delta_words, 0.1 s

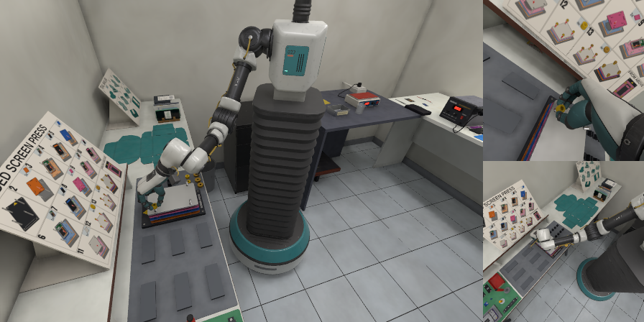R -289 606 547, 0 100 0, -95 0 -31, 9, tips 15 35 124, 24 59 125, 6 59 125, -10 43 56, -22 42 51. Base. Camera 702, 2 60 80, 100 -3 0

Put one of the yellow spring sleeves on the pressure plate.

R down 5 close 9t501513496i498492497m500494497r500499501l500500500
